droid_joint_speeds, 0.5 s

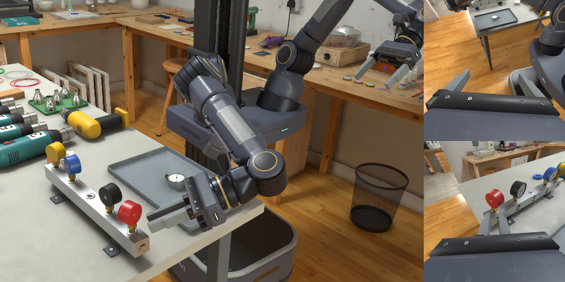R joints 35 63 30 43 68 -97 110, 519 -658 77, -39 -84 -37, -91 42 0, 17. L joints -5 24 0 86 29 78 70, 463 64 215, -14 -74 -66, -96 27 -11, 110. Torso joints 409. Camera 1061 -972 545, -70 56 -44, 61 79 5

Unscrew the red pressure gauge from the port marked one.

[0.52, -0.64, 0.11, 1.37, -0.38, 0.78, 0.29, 0.85, 0.00, 0.00, 0.00, -0.01, 0.00, 0.00, 0.00, 0.00, -0.002]
